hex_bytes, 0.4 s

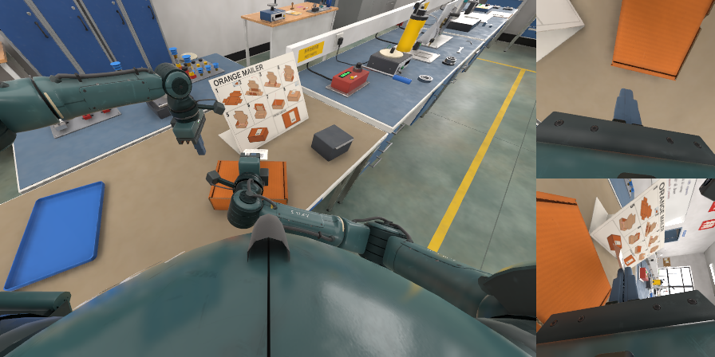R -41 388 379, 3 28 96, 2 -96 28, 0. L -206 398 421, 2 100 0, -2 0 -100, 0. Base. Head 0 52. Camera 1360, 0 79 62, 100 0 0

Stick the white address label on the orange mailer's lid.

7FE75B7C3800800800FC98FB7FB82A800800800FF7800800800800800
